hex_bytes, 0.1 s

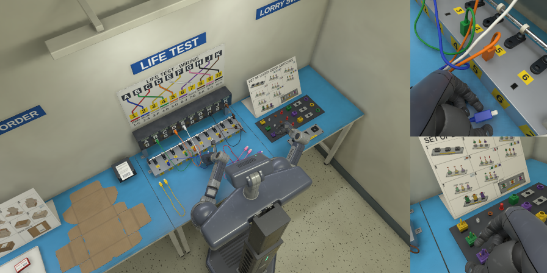R 381 1680 1116, -61 76 21, 32 0 95, 12, tips 15 28 124, 15 66 125, 7 43 74, -10 40 66, -21 39 60. L -59 1836 1041, 12 75 65, 94 -29 16, 11, tips 16 -28 124, 15 -65 125, 7 -43 74, -10 -40 66, -21 -40 59. Base. Camera 1855, -4 84 54, 100 5 0

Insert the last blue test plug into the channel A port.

800800800800800800E2B8008008008008008008008008008008008008008008007FB8048088BC81A85CE0F7F47FF800800800800800800800800800800800800800800800800
